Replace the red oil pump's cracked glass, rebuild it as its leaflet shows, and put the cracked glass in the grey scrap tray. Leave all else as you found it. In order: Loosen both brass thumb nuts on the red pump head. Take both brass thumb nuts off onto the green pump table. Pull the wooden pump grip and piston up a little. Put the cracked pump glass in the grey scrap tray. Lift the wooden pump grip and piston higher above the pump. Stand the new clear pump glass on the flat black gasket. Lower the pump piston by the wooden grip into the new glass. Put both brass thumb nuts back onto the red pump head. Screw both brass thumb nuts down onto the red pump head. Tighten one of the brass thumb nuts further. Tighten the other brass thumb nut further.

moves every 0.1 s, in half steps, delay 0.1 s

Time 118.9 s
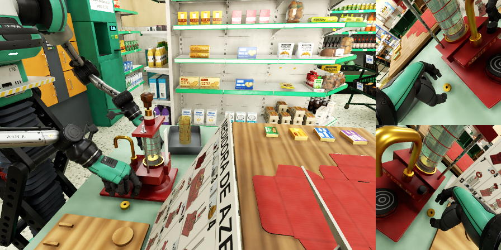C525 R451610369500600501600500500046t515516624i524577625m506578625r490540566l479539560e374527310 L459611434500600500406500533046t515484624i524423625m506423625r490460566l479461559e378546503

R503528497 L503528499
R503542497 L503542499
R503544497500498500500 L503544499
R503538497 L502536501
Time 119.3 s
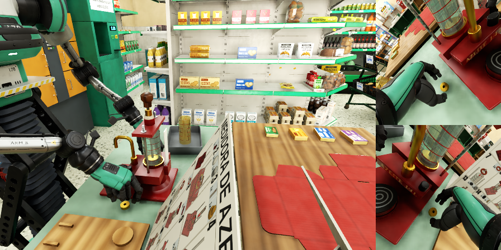C525 R451617368500600501600500501046t515516624i524577625m506578625r490540566l479539560e374529313 L459618433500600500406500533046t515484624i524423625m506423625r490460566l479461559e378547500

R503530499 L502528501
R500518500 L500518500
hold
Lt500499500
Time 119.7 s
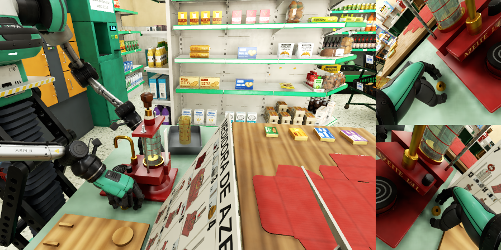C525 R452621368500600500600500501046t515517624i524577625m506578625r490540566l479539560e375531315 L460621433500600500406500533047t515485624i524423625m506423625r490460566l479461559e379548498

hold
Lt500499500
L497504501t500498501
R497498501 L496500501
Rt500505500i500495500m500495500 Lt500495500i500505500m500505500
Rt500511500i500489500m500489500 L498500499t500490500i500511500m500511500
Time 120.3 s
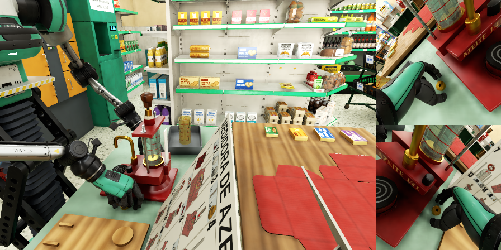C525 R451621368500600500600500501044t515517624i524576625m506577625r490540566l479539560e374531315 L459621433500600500406500533044t514483625i524424625m506423625r490460566l479461559e378548499

R500498500t500512500i500489500m500488500 Lt501488500i500512500m500512500
Rt500511500i500490500m500490500 Lt501488500i500510500m500510500
Rt500504499i500498500m500498499r500500499 Lt500495500i500505500m500505500
Rt501508497i499496499m500496498r500500497l500500497 Li500503500m500503500
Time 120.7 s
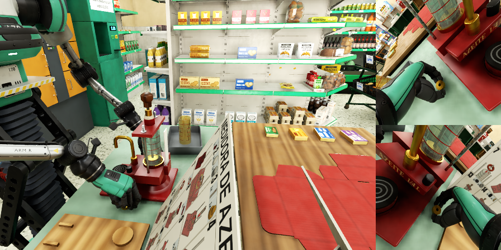C525 R451621368500600500600500501022t515528625i524565625m506566626r490540566l479539560e374531315 L459621433500600500406500533022t515473625i524435626m506436625r490460566l479461559e378548499

Rt501512496i499495498m500494497 Lt500495498m500501499r500500499
Rr500500497 Lt501489497i499504499m500504498r500500497l500499498
Ri499494499m500493498r500500497l501500498 Lt501484496i499506498m500505498l501500497
Rl501501498 Lt502486496m500505498r500500497l501499497
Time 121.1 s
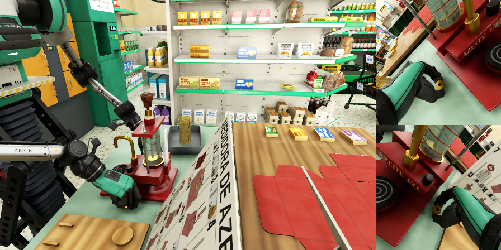C525 R451621368500600500600500501020t515530623i523564625m506565625r490540562l479539556e374531315 L459621433500600500406500533020t515471624i524436626m506437625r490460564l479461557e378548499

Rt500511497r500500497l501501498 Lt501490498m500504499r500500497l501499498
Rr500500497l500500498 Lr500500497l501499498
R500492500 L500492500r500500497l500500498
R500478500r500501497l500500498 L500480500500502500500r500500497l500500498
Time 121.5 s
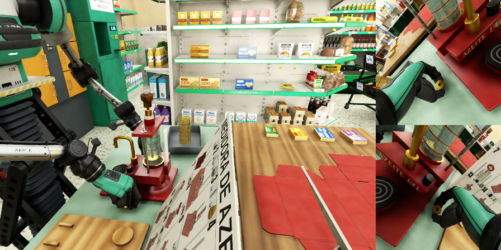C525 R451620368500600501600500501020t515530623i523564625m506565625r491540559l479540554e374531315 L459621433500600500406500533020t515471624i524436625m506437625r490460561l479460555e378548499

R501454498500496500500 L500462500501504498500
R501432498500492500500e506464468 L500442500501508498500r500499497l500499498
R500406500500486500500r499501499l500501499e507450460 L498418499500512500500
R500382500499482502500e502440454 L500394500499514502500
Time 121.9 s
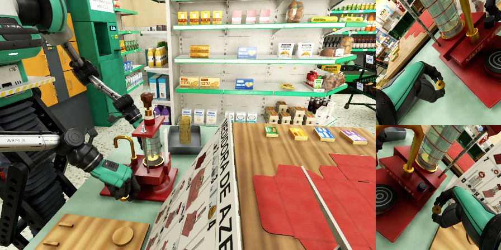C525 R451607368500600500600500507020t515530623i523564625m506565625r490541557l479540552e374524308 L459610433501600500407501538020t515471624i524436625m506437625r490459558l479459552e379545504

R500364500499480502500e500432454 L500378500499518502500t502488497i499507498m499506498r499499499l500499499
R501358498500480500500r500502499l500501499e499430458 L500370500500520500500t502486496
R503356499500478500500 L500368500502520501500i499508498r500499499
R504356501499478502500 L500366500502520501500r500499499
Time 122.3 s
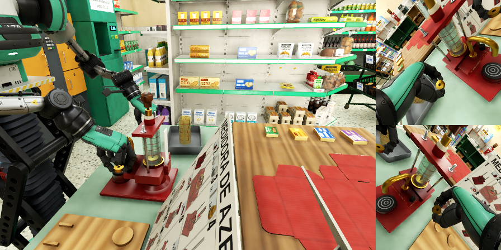C525 R452579368501600500598499521020t515530623i523564625m506565625r490543556l478542551e374510300 L459584433501600500413501549019t515471624i524436625m506437625r490458557l478458551e385538512

R515364511499478502500 L505368491499520502500
R534378526499480502500 L511372478499522502500r500499499
R555404543499484502500 L524388459499520502500
R572440557e581492543 L538414437499512502500
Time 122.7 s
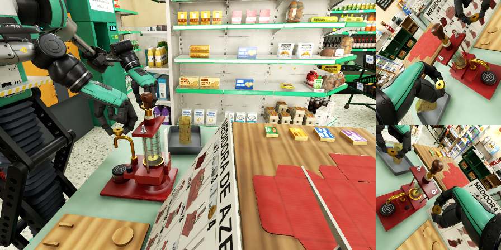C525 R458554373500600500594500534020t515530623i523564625m506565625r490543556l478542551e380503300 L461558429501600500421501562019t515471624i524436626m506437625r490457556l478458551e396533512

R569472554 L546446423499506502500
R552492540 L550472419
R530498525501500498500 L540488431
L526496447
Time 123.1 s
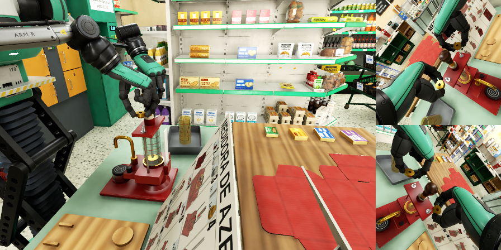C525 R469551382499600500594501535020t515530623i523564625m506565625r490543556l478542551e392503308 L471551414499600500423499564019t515471624i524436626m506437625r490457556l478458551e410533496

R499498502 L514498471
L506498487
hold
hold
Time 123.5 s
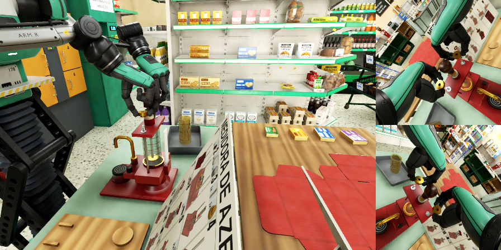C525 R469551382500600500594500535020t515530623i523564625m506565625r490543556l478542551e392503308 L472551409500600500423500564019t515471624i524436626m506437625r490457556l478458551e412533492

hold
R498510499 L499512502
R496520501 L499522504
R493526502 L496528505
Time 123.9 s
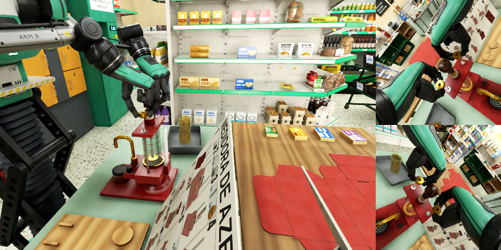C525 R469553382500600500594500535020t515530623i523564625m506565625r490543556l478542551e392504308 L472554410500600500423500564019t515471624i524436626m506437625r490457556l478458551e411534493

R495524503 L498524506
R497522501 L499522504
R500518500 L499518502
R500516500 L500516500i498509497
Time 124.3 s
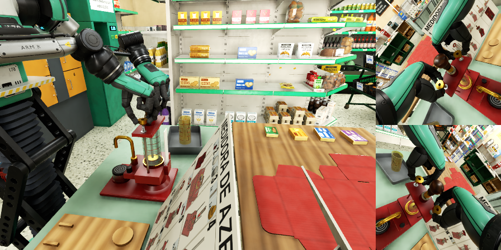C525 R468557382500600500594500535020t515530623i523564625m506565625r490543556l478542551e391506308 L472558410500600500423500564019t515471624i524436626m506437625r490457556l478458551e409535494

R498514499 L500516500
R498514499 L500514500
R500514500 L499512502
L499508502
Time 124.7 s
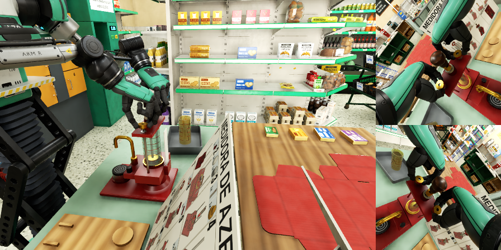C525 R468561382500600500594500535020t515530623i523563625m506565625r490543556l478542551e391508309 L472561410500600500423500564019t515471624i524436625m506437625r490457556l478458551e408536494

Lt501489497i498508498m501504498
Lt501487497m501505498
Lt501487496i498509497
Li499509497
hold
Rt501506499i500498499m500497499 Lt500493499i499504499m500503499
Rt499500500i500499500m500499500 Lt500500501i499500500m499500500
Rt500499500i500501500m500501500 Lt500501500i500499500m500499500
Rt500499500i500502500m500502500 Lt500501500i500498500m500498500
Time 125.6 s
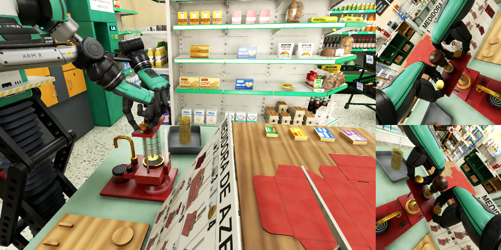C525 R468561382500600500594500535023t514527624i523564625m506566625r490543556l478542551e391508309 L472562410500600500423500564022t515473625i524434625m506436625r490457556l478458551e408536494

Rt500498500i500503500m500503500 Lt500502499i500498500m501498500
Rt500498500i500503500m500503500 Lt500503500i500498500m500497500
R500500500t500494500i500506500m500505500r500498504l500499503 Lt500506500i500494500m500493500r500501504l500502502
Rt501496500i500506500 Li500495500l501502503
Rt501497500r500498507l501498506 Lr500502507l501502506
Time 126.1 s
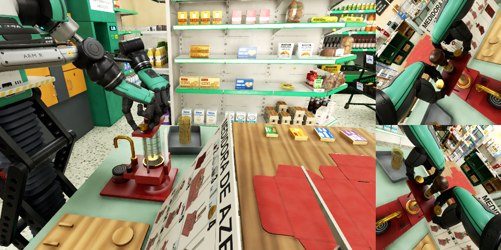C525 R468561382500600500594500535031t514524624i523569625m506570625r490542558l478541552e391508309 L472562411500600500423500564031t515477624i524430625m507431625r490458558l478459552e408536494

Rl500499503 Lm500498500
R501498498506508500500t500499500l500500503 L500498500496490501500r500500504
R499498497514526502500r500500502l500500502 L501498503488474504500r500500502l500500502
R499498496522542503500r500500502 L501498503480458508500r500500502l500500502
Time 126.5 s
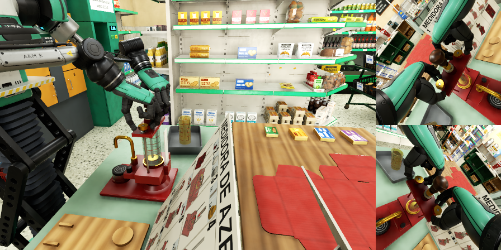C525 R468561382500600503595499531035t515522624i523572625m506572625r490541563l478540557e390509308 L472562411499600498420501560036t515479624i523428625m507428625r490459564l479461557e406537494

R500496494527554502500r500500502e484516497 L501498504475446511500
R500498494527556502500l500500501 L501496504473446510500r500500502l500500501
R499496496525550502500r500500501 L499498504478452510500
R504500508518534502500t500504500i500496500m500496500l501499501 L506500515485466508500t500499500i500501500m500501500
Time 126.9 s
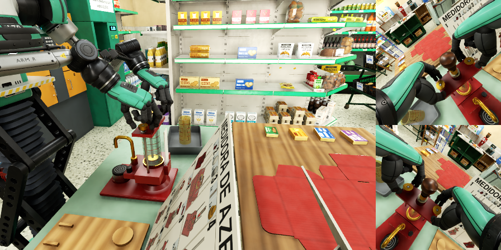C525 R468560382502598521600499494035t515522624i523572625m506572625r490541565l478540559e387512308 L472561411496598480404502527036t515479624i523428625m507428625r490459566l479461559e400542491

R517502526t500506499i500497499m500497499 L520502534492484504500t501492498i500504499m500503499r500500499
R510504533t500501500i500499500m500499500 L514502540t500497500i500502500m500502500r500501500
R486500523t500502500i500499500m500499500 L486502529t500496500i500502500
R468500487t501511498i500494500m500494499r500500498l500500498 L468500489t501488498i499506499m499506499r500500498l500500498
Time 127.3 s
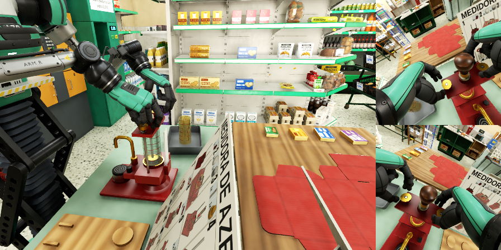C525 R470561386504596526599500484029t515525624i523570625m506569625r490540566l479539559e389515311 L474561417496597474401500516029t515475624i523430625m507430625r490460566l479461559e397542495

R468500437t500498500i500501500m500500501r499500500l500500501e456478454 L468500437t500499500i500501500m499500500r499500500l501500500
R490500421t501507498i500497499m499495498r500500499l500500499 L490498421t500491498i500505499m500505499r500499499l500500499
R514502444t499494501i500501500m499494498r500500501l500500501 L514500439t499507501i501502500m500499501r500500501l500500501
R528500499i499494500 L527500496m501502500l500500501e520490498
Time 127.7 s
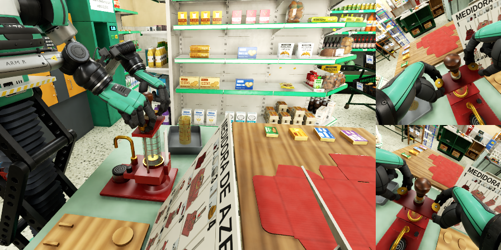C525 R466561377504597526599500484024t516530623i524570625m506567625r490540565l479539559e382511305 L471562407496597474401500516020t516468623i523434625m506431625r490460565l479461559e400544487

R528498562t499495502i500500501m500502501 L526498561
R509498581t500498501 L509498583
R481498559 L486500561t495498500
R468500500 L471502499
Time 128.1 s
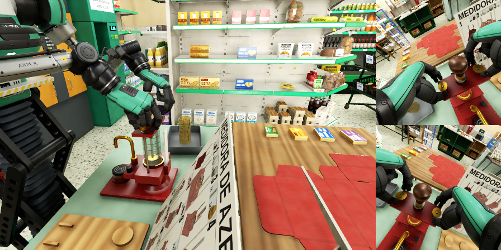C525 R470560386504596526599500484030t514524624i524568626m506568625r490540566l479539559e389515311 L474562416496597474401500516029t516477624i524432625m507432625r490460566l479461560e398542495

R471502436e456478454 L471500436
R492500415 L490498417
R516502438m499492498 L514498439
R528500497m500497499 L528498499i500502500m500502500
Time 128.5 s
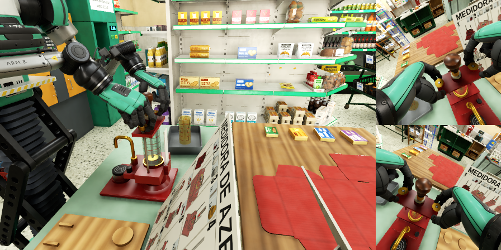C525 R466561377504597526599500484030t515525624i524571626m506569625r490540566l479539559e382511305 L471562407496597474401500516029t515475625i524431625m506430625r490460566l479461560e400543487

R529496564m500499500 L527498564
R509498583 L509500583
R481498559m500501500 L484500560
R469502498 L469502498t498496499
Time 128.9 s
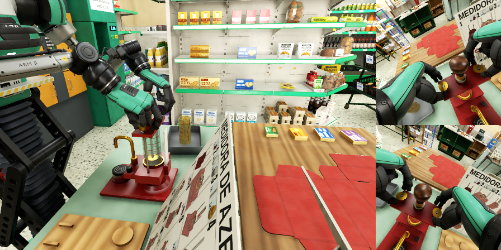C525 R470560386504597526599500484029t514524624i524568626m506568625r490540566l479539559e389515311 L474562416496597474401500516030t515477625i523432626m506432625r490460566l479461560e397542495

R471502434e456478454 L471500436t500499500
R492500415 L490498417
R516502440m499493499 L514498439
R528500499i499495499 L528500499
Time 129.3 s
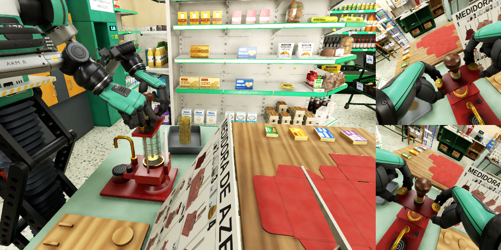C525 R467561377504597526599500484030t515525624i524571626m506570625r490540566l479539559e382511305 L471562407496597474401500516029t515475625i523431626m506430626r490460566l479461560e400543487

R527496564m500499500 L527500564
R509498583 L509500583
R481498557 L484500560
R469500498 L470500496t498496499
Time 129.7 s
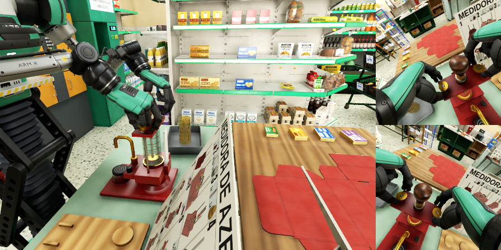C525 R470561386504597526599500484029t514524624i524568626m506568625r490540566l479539559e389515311 L474562416496597474401500516030t516477625i523432626m506432625r490460566l479461560e397542494

R471502434e456478454 L471500436t500499500e509508467
R492500415 L490498417
R516502440 L514500439
R527500490 L526498485
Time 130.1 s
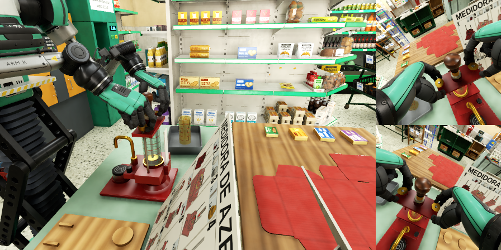C525 R467561377504597526599500484030t515525624i524571626m506569625r490540566l479539559e382511305 L471562407496597474401500516029t515475625i523431626m506430626r490460566l479461560e400543487

R524498535 L523498526
R512498548 L512500540
R505498531 L504500527
R501500509500502500500t504503500 Lt495497499
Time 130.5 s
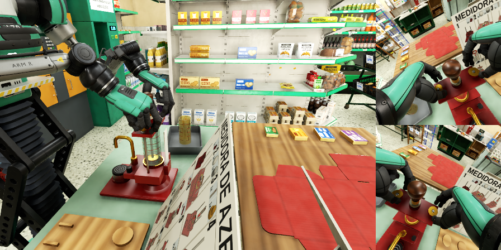C525 R470561381504597526599500484031t512522624i524568626m506568625r490540566l479539559e387513309 L474562410496596474401500517032t520479625i523432626m506432625r490460566l479461560e400542489

Rt504504500 Lt494495499
Rt504505500 Lt494494498
R504500506 L506500508t495493498
R507500523t503506499 L509500530t495492498
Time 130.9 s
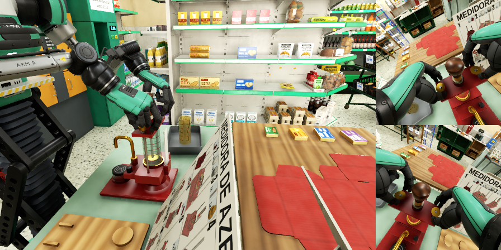C525 R470561381504597526599500484031t514522625i524568626m506568625r490540566l479539559e387513309 L474562410496597474401500517032t516479625i523432626m506432625r490460566l479461560e400542490

R505500535t503507499 L508500547t496491498
R490500530t503508499 L491500541t497490498
R471500505t500502500 L470502509t501498500
R466500455t499498500e464484461 L466500457t503503501
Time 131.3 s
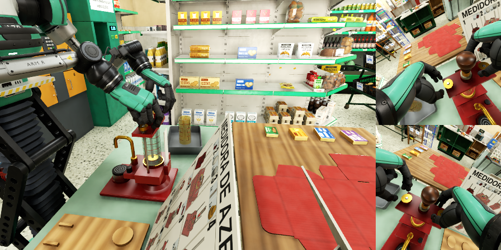C525 R469561387504597526599500484025t517529624i524568626m506568625r490540566l479539559e388515311 L473562417496597474401500516023t512470623i523432626m506432625r490460566l479461560e397542495

R479500422t498497500e454472449 L478498419
R506502430 L506498430t502503501
R526502473 L526498473
R531498540t500499500 L531500540
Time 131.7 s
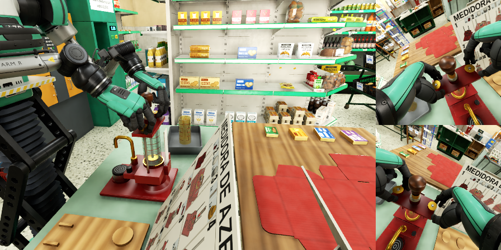C525 R467561375504597526599500483028t515526624i524569626m506568625r490540566l479539559e383511305 L472562406496597475401500516028t515474624i524432626m506431626r490460566l479461560e401543487

R520498580 L520500580
R492498569 L493500571
R472498527t505505500 L474500529t495494499
R469500460t501502500 L469500460t499498500
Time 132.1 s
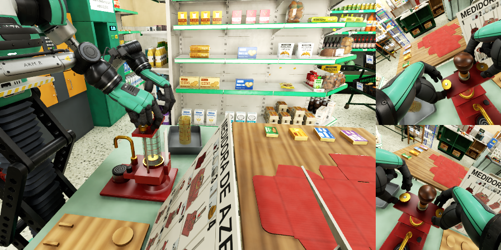C525 R469561387504597526599500484029t515524624i524568626m506568625r490540566l479539559e388515311 L473562417496596474401500517029t516476625i523432626m506432625r490460566l479461560e397543495

R481500418e453474451 L481500418
R505502426 L505498426
R526502471 L525498470
R531498540 L529498539
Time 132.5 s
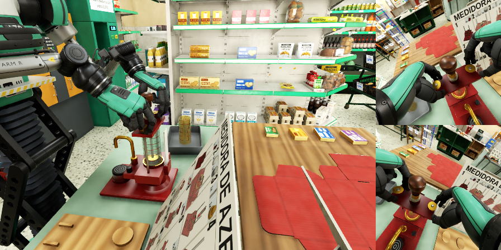C525 R467561375504596526599500483028t515525624i524569626m506568625r490540566l479539559e383512305 L472562405496597475401500516028t515474625i523432626m506431626r490460566l479461560e400543486

R519498582 L519500584
R491498571 L493500573
R472498527t505505500 L474500527t495495499e482498530
R468502458 L468500458t499499499
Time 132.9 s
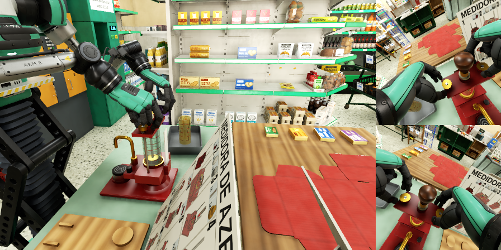C525 R469561387504597526599500484029t514524624i524568626m506568625r490540566l479539559e388515311 L473562417496596474401500516028t515475625i523432626m506432625r490460566l479461560e397543495

R481502418t500501500e454472449 L481500418
R507504427 L505498426
R526502471 L524500472
R529496539 L529498539
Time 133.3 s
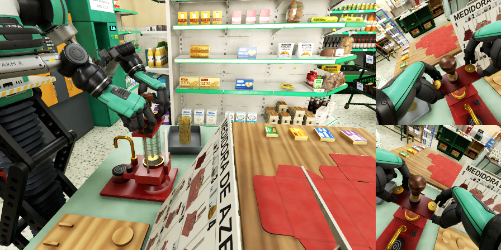C525 R468561375504596526599500483028t515526624i524569626m506568625r490540566l479539559e383511305 L472562405496597475401500516028t515475624i523432626m506431626r490460566l479461560e401543487

R517496582 L519500582
R491498571 L493500571
R472498527t505504500 L474500527t496495500
R469502458 L469500458t499498500
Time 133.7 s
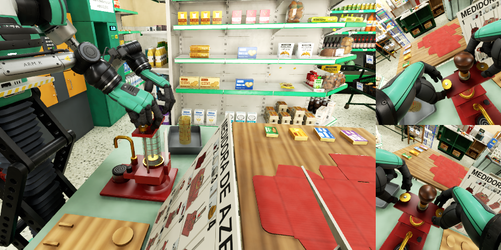C525 R469561387504597526599500484028t514525625i524568626m506568625r490540566l479539559e388515310 L473562417496596474401500517029t515476624i523432626m506432625r490460566l479461560e397543495

R481500418 L481498418
R507504427 L505498428
R526502473e507490498 L524498472
R531498542e541504530 L529498539
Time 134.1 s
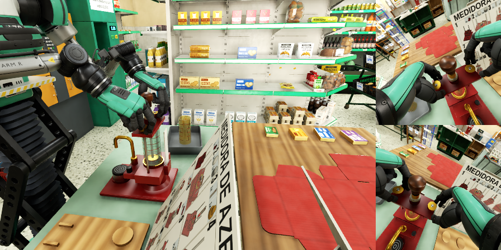C525 R467562375504596526599500483028t515525625i524569626m506568625r490540566l479539559e383512305 L472562405496597475401500516028t515474624i523432626m506431626r490460566l479461560e400544486

R519496582 L519500582
R492498569 L493500571
R473498525 L474500527t496495499
R468502458 L469500458
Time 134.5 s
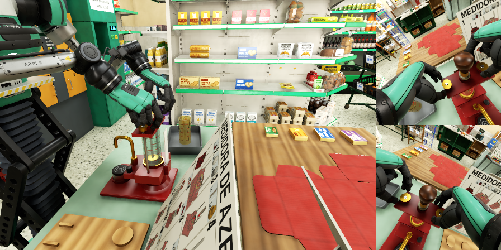C525 R469561387504597525599500484029t515525625i524568626m506568625r490540566l479539559e388514310 L473562417496596474401500517028t515475625i523432626m506432625r490460566l479461560e397543495

R481500418 L481500418
R507504427 L505500428
R525502468 L522498465t501500500
R527498519 L527498515
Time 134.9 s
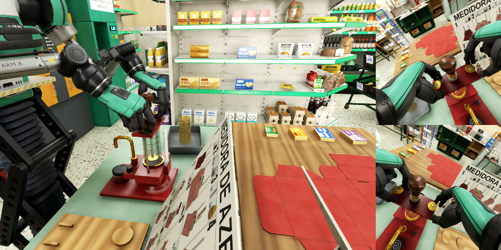C525 R468562375504596526599500483028t515525625i524569626m506568625r490540566l479539559e383512305 L472562405496597475401500516028t514474624i523432626m506431626r490460566l479461560e400544486

R516498547 L517500539
R506498540 L506500533e498494525
Lt495498500
Rt505504500
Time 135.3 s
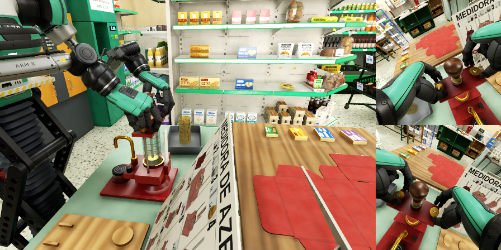C525 R470561381504597526599500484031t511522625i524568626m506568625r490540566l479539559e387514309 L474562410496597474401500517032t520479625i523432626m506432625r490460566l479461560e400543489

Rt505505499 Lt494495499
R504500506t505506499 L506500508t495494499
R506500525e515500511 L509500530t495493498
R504500539t505508499 L507502549t495492498
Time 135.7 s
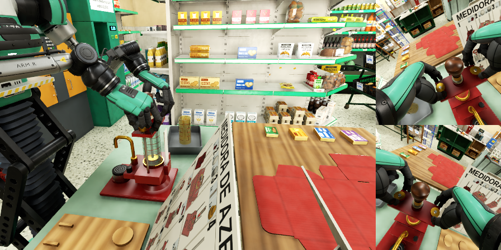C525 R470561381504597526599500484032t513521625i524568626m506568625r490540566l479539559e388514310 L474562410496597474401500517032t516479625i523432626m506432625r490460566l479461560e400543491

R489500534 L491502541t496491498
R470500507t500502500 L472502510t501498500
R466500455t498498500 L468498458t503502501
R480498420t497497500 L478498419t503503501
